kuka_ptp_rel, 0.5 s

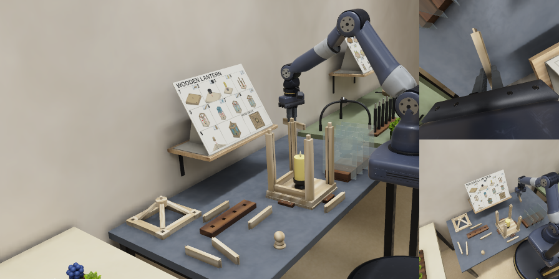R joints 2 44 76 0 59 16, 574 -20 916, 2 -1 -100, 31 95 0, 13. Torso joints 494. Base. Camera -384 1561 1462, 65 -70 -31, -75 -65 -9

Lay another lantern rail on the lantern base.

PTP_REL {A1 -11.47, A2 -17.25, A3 12.51, A4 0.25, A5 4.07, A6 -23.39}
GRIP(0.0)
